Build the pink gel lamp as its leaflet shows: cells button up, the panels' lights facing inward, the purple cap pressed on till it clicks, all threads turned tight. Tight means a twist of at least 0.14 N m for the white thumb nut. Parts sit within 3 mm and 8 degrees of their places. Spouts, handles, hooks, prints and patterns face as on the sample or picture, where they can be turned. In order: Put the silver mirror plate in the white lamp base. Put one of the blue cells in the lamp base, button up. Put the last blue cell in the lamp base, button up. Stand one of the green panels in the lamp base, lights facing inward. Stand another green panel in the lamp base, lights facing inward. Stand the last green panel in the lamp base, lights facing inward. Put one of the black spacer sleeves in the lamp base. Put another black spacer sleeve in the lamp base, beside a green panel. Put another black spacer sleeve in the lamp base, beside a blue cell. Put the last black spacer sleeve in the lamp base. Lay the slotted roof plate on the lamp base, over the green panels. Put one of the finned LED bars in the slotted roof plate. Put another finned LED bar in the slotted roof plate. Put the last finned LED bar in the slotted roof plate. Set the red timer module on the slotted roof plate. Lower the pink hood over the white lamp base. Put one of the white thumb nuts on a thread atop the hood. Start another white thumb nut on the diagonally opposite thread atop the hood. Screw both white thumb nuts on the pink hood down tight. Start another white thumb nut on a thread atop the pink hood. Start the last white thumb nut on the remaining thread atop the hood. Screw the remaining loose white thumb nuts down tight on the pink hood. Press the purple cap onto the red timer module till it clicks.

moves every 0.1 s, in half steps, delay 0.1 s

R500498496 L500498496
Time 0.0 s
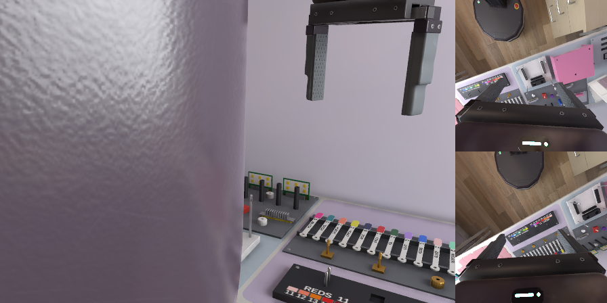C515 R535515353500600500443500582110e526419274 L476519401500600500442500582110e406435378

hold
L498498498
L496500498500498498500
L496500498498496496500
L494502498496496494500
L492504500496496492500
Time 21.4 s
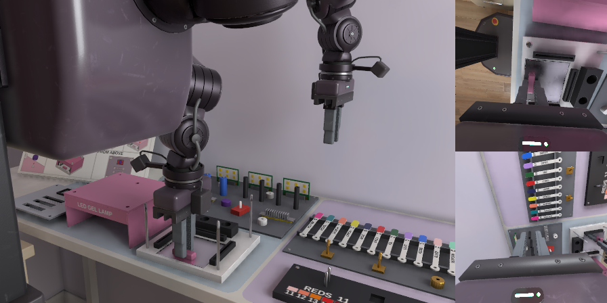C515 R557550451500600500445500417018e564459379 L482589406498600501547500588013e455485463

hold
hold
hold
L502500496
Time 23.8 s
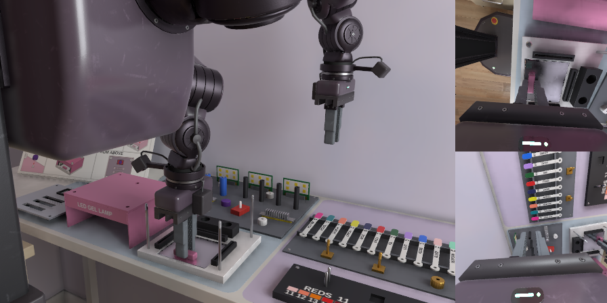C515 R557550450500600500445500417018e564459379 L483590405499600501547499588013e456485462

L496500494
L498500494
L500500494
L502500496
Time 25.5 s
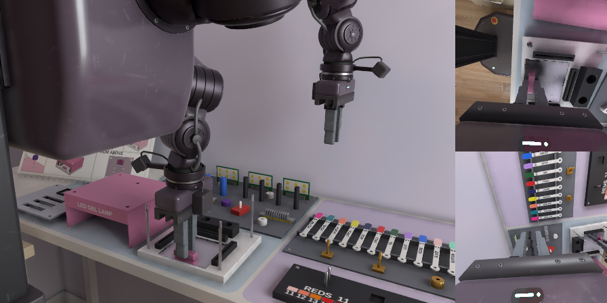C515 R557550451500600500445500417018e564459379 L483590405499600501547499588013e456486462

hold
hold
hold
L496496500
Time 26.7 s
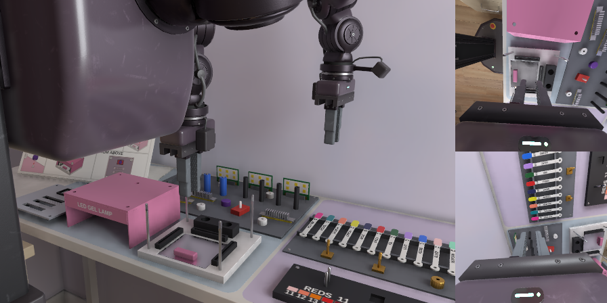C515 R557550450500600500445500417018e564459379 L484565422500600501548499588022e442466469

L506494618
L506498620
L508500618502502500500
L508500618
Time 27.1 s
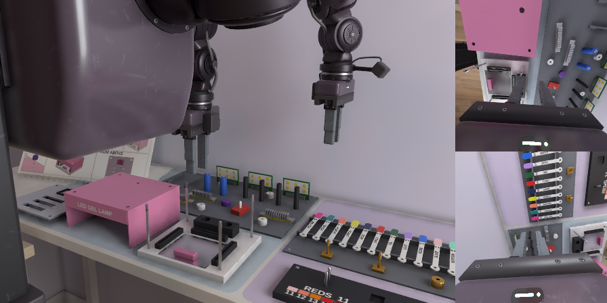C515 R557550451500600500445500417018e564459379 L486564448500600500548500587032e426462474

L508506618
L508516616500502498500
L508530610
L505542604
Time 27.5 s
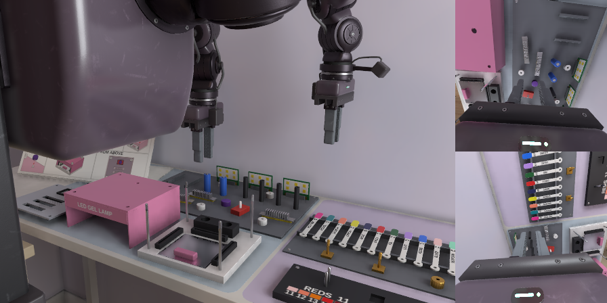C515 R557550451500600500445500417018e564459379 L488568477500600500550500587032e421465476

L504544580502502500500
L503536552
L501520526
hold
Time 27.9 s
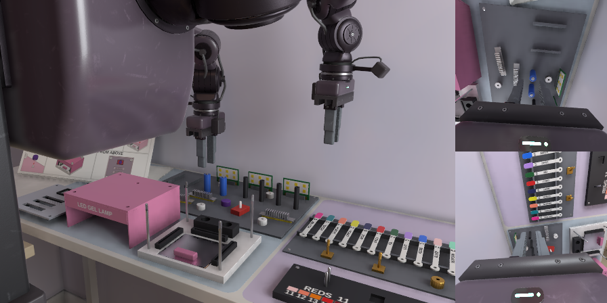C515 R557550451500600500445500417018e564459379 L489576491500600500551500586032e424470476

hold
hold
L500500498
L500500498
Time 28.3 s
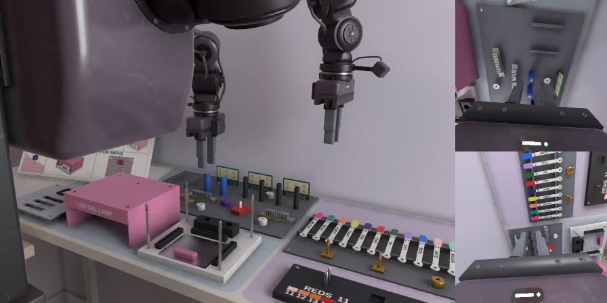C515 R557550451500600500445500417018e564459379 L489576491500600500551499586032e424470476

L500504498
L500518496
L500530496
L500534498
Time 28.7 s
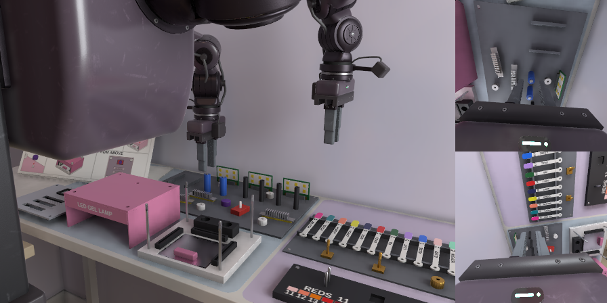C515 R557550451500600500445500417018e564459379 L489579491500600500551500586032e425471476

L500532500
L498528500e516514497
L498522498500500500468
hold
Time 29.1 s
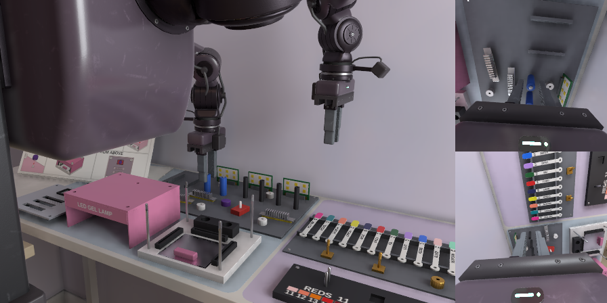C515 R557550451500600500445500417018e564459379 L489586491500600500551500586032e427475476

hold
hold
hold
hold
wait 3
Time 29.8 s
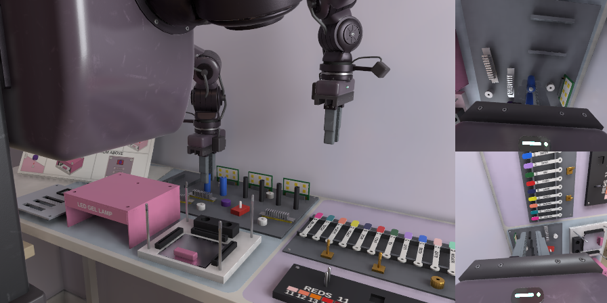C515 R557550451500600500445500417018e564459379 L489586491500600500550500586017e427476476

hold
L500498496
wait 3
L499476488
L498454470
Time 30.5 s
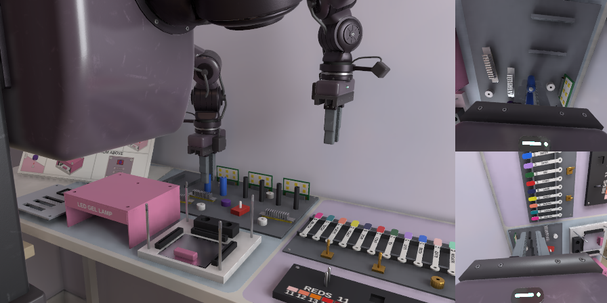C515 R557550451500600500445500417018e564459379 L489586490500600500550500586017e427475476

L499452436500498500500
L501464404500496500500
L500480388e508492498
L502490384500498500500e520496495
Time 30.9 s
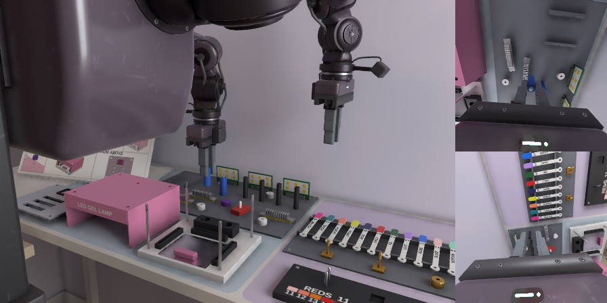C515 R556550451500600500445500417018e564459379 L489578478500600501549499587017e424471476

L502496382498498500500e530502492
L502500382498496500500
L502500384
L500500392500498500500
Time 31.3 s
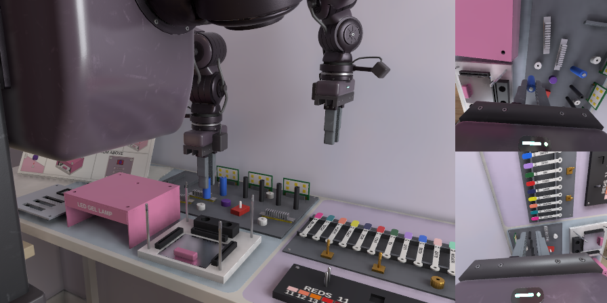C515 R557550451500600500445500417018e564459379 L490577452501600500547499588017e430471475

L500502416
L499504446
L499502472
hold
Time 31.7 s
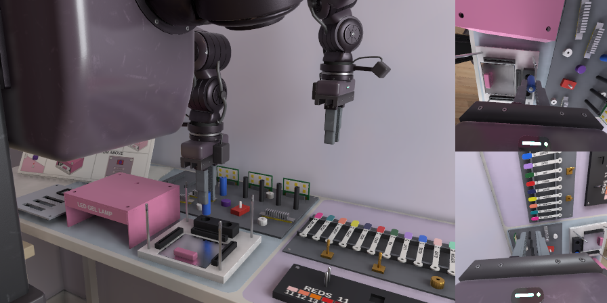C515 R557550450500600500445500417018e564459379 L491577433500600501546499589017e439475472

hold
hold
hold
L498502500
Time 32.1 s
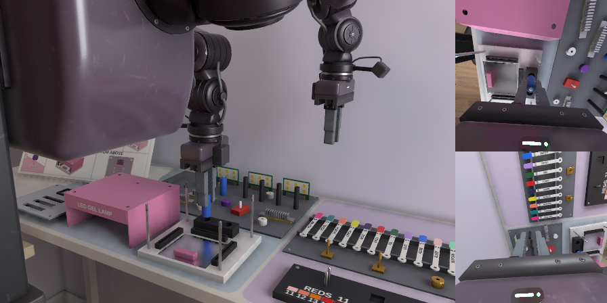C515 R557550451500600500445500417018e564459379 L491577433500600500546500589017e439475472

L496506502498500498500
L496508500
L498508500
L498510500
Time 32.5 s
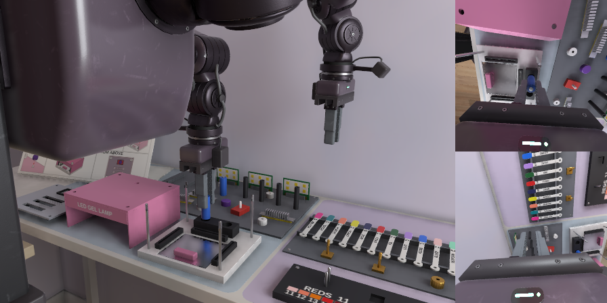C515 R557550451500600500445500417018e564459379 L491579433501600499546500589017e437475473

L498510498
L498510498
L498508498
L500508498
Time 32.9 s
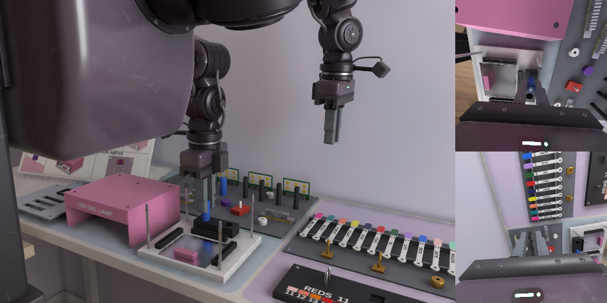C515 R557550451500600500445500417018e564459379 L491581433501600499546500589017e438477473

L500508498
L498508498
L498508498e504498498
L500508500e502500500
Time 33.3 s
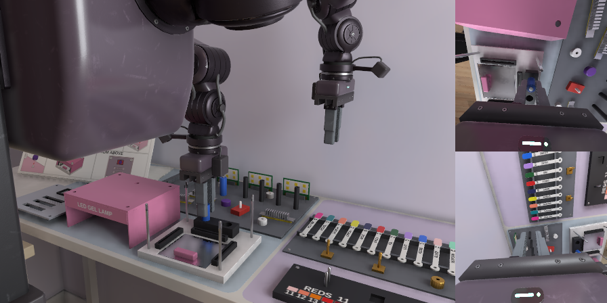C515 R557550451500600500445500417018e564459379 L491583433501600499546500589017e438478472

L500508500e502508500
Le504504498
R498498498 L498498498
hold
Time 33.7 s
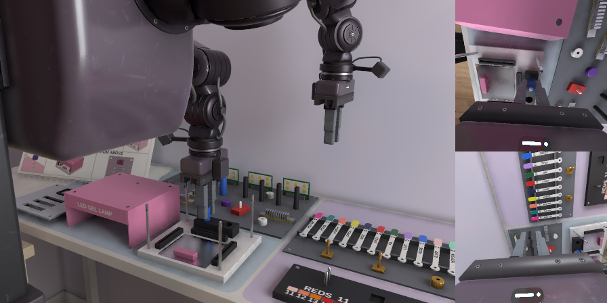C515 R557550450500600500445500417018e564459379 L491584433501600500546500589017e439478472

hold
hold
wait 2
L498500500500500500510
hold
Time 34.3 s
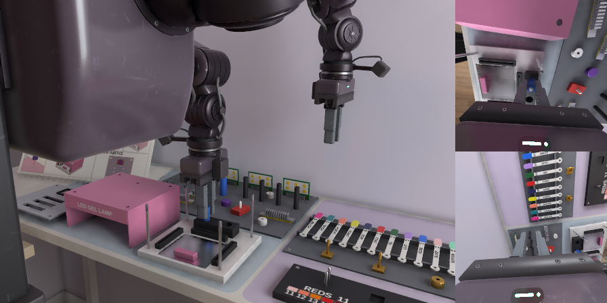C515 R557549451500600500445500417018e564459379 L491584433501600499546500589017e439478472

hold
hold
hold
L498498498
hold
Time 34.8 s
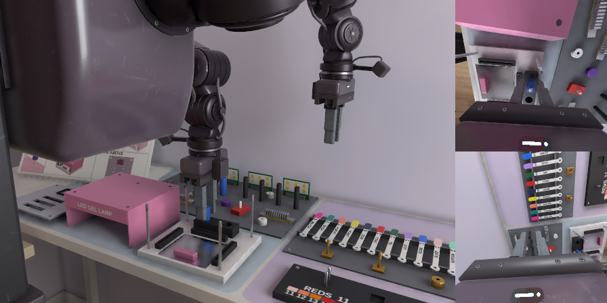C515 R557549451500600500445500417018e564459379 L491584433501600499546500589027e439478472

L500480498
L500456500500500500505
L503446526
L507452564500502500500
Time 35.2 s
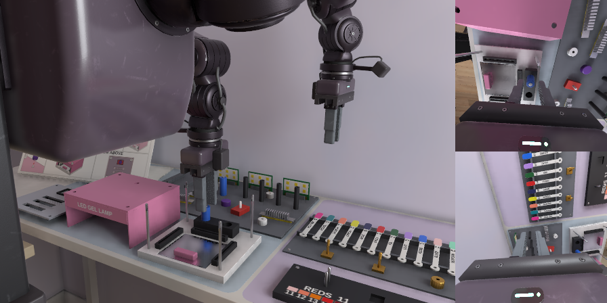C515 R557549450500600500445500417018e564459379 L491577435501600499546500589032e436474473

L513468593500504500500
L518486605
L518498611502502500500e490490503
L518500611502504502500
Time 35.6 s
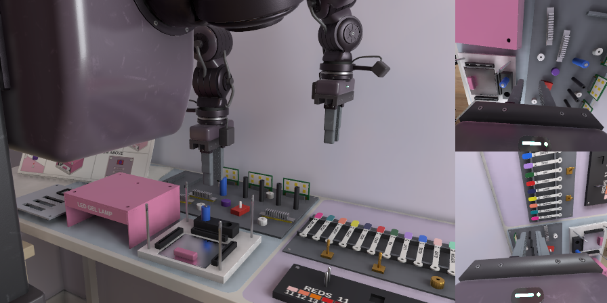C515 R557549451500600500445500417018e564459379 L495573458501600499548500588032e430470475

L520502609
L517508603500502500500
L514510585
L509512560502502500500
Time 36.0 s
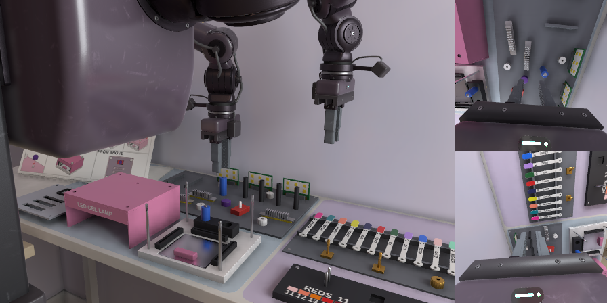C515 R557549451500600500445500417018e564459379 L498574479500600499550501587032e431470474

L504508532
hold
hold
hold
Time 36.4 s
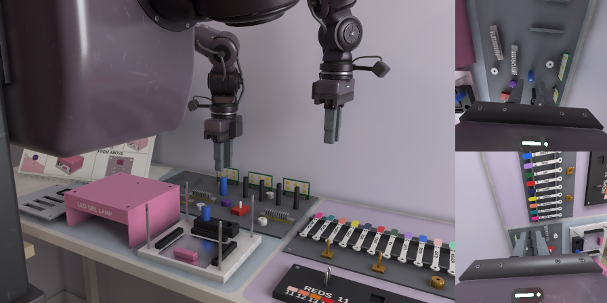C515 R557549451500600500445500417018e564459379 L499576485500600500551500586032e433472474

L498514498
L498530498
L498536498e518518495
L500532498
